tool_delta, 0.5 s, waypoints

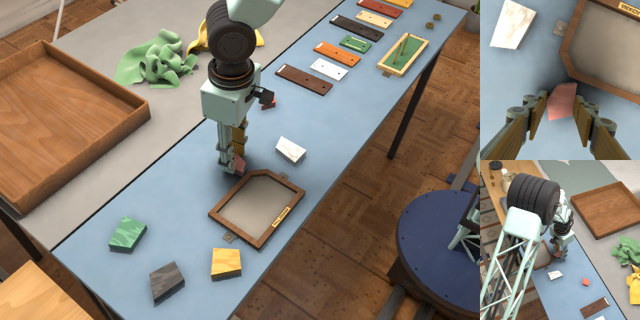R -15 760 643, 0 100 0, -41 0 -91, 47. Camera 799, 0 77 64, 100 0 0

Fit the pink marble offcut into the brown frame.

R522508460500500466499
